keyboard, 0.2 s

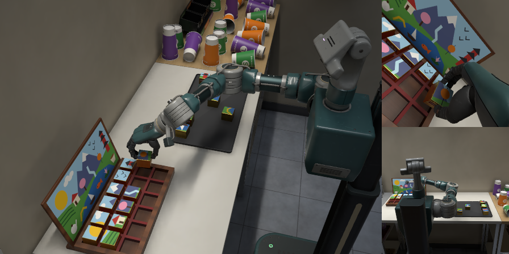R -153 922 914, -7 99 7, -100 -7 6, 42, tips 15 18 124, 24 75 125, 6 74 125, -10 42 56, -22 42 51. Base. Camera 1032, 0 66 75, 100 0 0

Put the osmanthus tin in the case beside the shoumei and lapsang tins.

> a13 f4 s32 i1 e6 x15
